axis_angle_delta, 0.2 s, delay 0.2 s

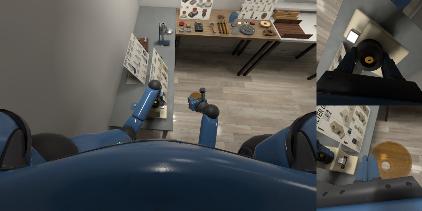R 451 -209 310, 68 19 -71, 27 -96 0, 4. L 480 24 196, 0 0 -100, -34 94 0, 59. Base. Camera 91 0 988, 42 0 -91, 1 -100 0

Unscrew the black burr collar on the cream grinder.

right position: 0.0 0.0 0.0; gripper: 0.4
left position: 0.1 0.0 0.3; rotation: 0.00 -0.01 1.00 49.7; gripper: 4.8
base: 0.0 0.0 0.0
